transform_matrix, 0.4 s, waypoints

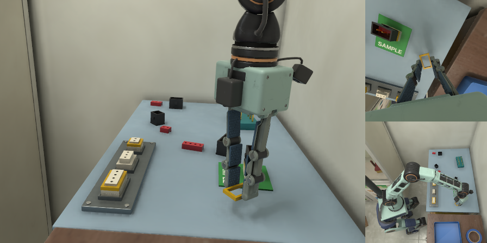R 542 -178 60, 1 0 -100, 25 -97 0, 29. Base. Camera 306 -566 301, 31 90 -32, 95 -31 4
matrix: 0.968 0.251 0.009 0.542 0.251 -0.968 0.002 -0.178 0.009 0.001 -1.000 0.060; gripper: 0.029
base: 0.000 0.000 0.000

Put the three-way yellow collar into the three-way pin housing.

matrix: 0.729 0.684 0.001 0.457 0.684 -0.729 0.005 -0.072 0.004 -0.002 -1.000 0.080; gripper: 0.000
